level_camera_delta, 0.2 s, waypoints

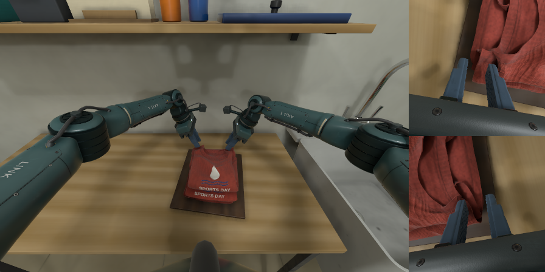R 102 429 492, -40 91 7, 11 -2 99, 25. L -30 427 507, 40 92 -3, -11 2 -99, 25. Base. Head 0 38. Camera 1317, 0 62 79, 100 0 0

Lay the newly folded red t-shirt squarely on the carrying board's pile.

R501499506505500500500 L501499506505500499500 B500500500
